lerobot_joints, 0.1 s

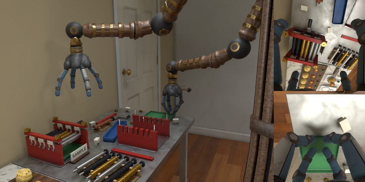R joints -42 19 33 63 -10 -79 -61, 616 -45 829, 0 0 -100, 28 96 0, 32, tips 0 -26 179, 26 0 179, 0 26 179, -26 0 179. L joints -15 50 83 84 -49 -92 24, 626 560 1062, 0 0 -100, 0 -100 0, 195, tips 0 110 179, 110 0 179, 0 -110 179, -110 0 179. Torso joints 669. Base. Camera -462 944 1309, 81 -54 -23, -56 -83 -3
{"right_j1.pos": -42.1, "right_j2.pos": 18.5, "right_j3.pos": 32.9, "right_j4.pos": 63.0, "right_j5.pos": -10.0, "right_j6.pos": -78.6, "right_j7.pos": -61.0, "right_grip.pos": 16, "right_thumb_x.pos": 0.0, "right_thumb_y.pos": -25.6, "right_thumb_z.pos": 178.8, "right_index_x.pos": 25.8, "right_index_y.pos": 0.0, "right_index_z.pos": 178.9, "right_middle_x.pos": 0.0, "right_middle_y.pos": 25.8, "right_middle_z.pos": 178.9, "right_ring_x.pos": -25.9, "right_ring_y.pos": 0.0, "right_ring_z.pos": 178.9, "left_j1.pos": -14.7, "left_j2.pos": 49.8, "left_j3.pos": 82.8, "left_j4.pos": 84.0, "left_j5.pos": -49.2, "left_j6.pos": -91.6, "left_j7.pos": 23.9, "left_grip.pos": 100, "left_thumb_x.pos": 0.0, "left_thumb_y.pos": 109.7, "left_thumb_z.pos": 178.8, "left_index_x.pos": 109.8, "left_index_y.pos": 0.0, "left_index_z.pos": 178.8, "left_middle_x.pos": 0.0, "left_middle_y.pos": -109.8, "left_middle_z.pos": 178.8, "left_ring_x.pos": -109.8, "left_ring_y.pos": 0.0, "left_ring_z.pos": 178.8, "t1.pos": 669.4, "forward.pos": 0.0, "left.pos": 0.0, "turn_left.pos": 0.0}

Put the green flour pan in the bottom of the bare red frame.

{"right_j1.pos": -41.9, "right_j2.pos": 18.7, "right_j3.pos": 32.8, "right_j4.pos": 62.1, "right_j5.pos": -10.2, "right_j6.pos": -78.0, "right_j7.pos": -61.0, "right_grip.pos": 16, "right_thumb_x.pos": 0.0, "right_thumb_y.pos": -25.5, "right_thumb_z.pos": 178.7, "right_index_x.pos": 25.7, "right_index_y.pos": 0.0, "right_index_z.pos": 178.5, "right_middle_x.pos": 0.0, "right_middle_y.pos": 25.7, "right_middle_z.pos": 178.5, "right_ring_x.pos": -25.7, "right_ring_y.pos": 0.0, "right_ring_z.pos": 178.5, "left_j1.pos": -14.6, "left_j2.pos": 49.9, "left_j3.pos": 82.7, "left_j4.pos": 83.9, "left_j5.pos": -49.2, "left_j6.pos": -91.6, "left_j7.pos": 23.9, "left_grip.pos": 100, "left_thumb_x.pos": 0.0, "left_thumb_y.pos": 109.7, "left_thumb_z.pos": 178.8, "left_index_x.pos": 109.8, "left_index_y.pos": 0.0, "left_index_z.pos": 178.8, "left_middle_x.pos": 0.0, "left_middle_y.pos": -109.8, "left_middle_z.pos": 178.8, "left_ring_x.pos": -109.8, "left_ring_y.pos": 0.0, "left_ring_z.pos": 178.8, "t1.pos": 669.3, "forward.pos": 0.0, "left.pos": 0.0, "turn_left.pos": 0.0}
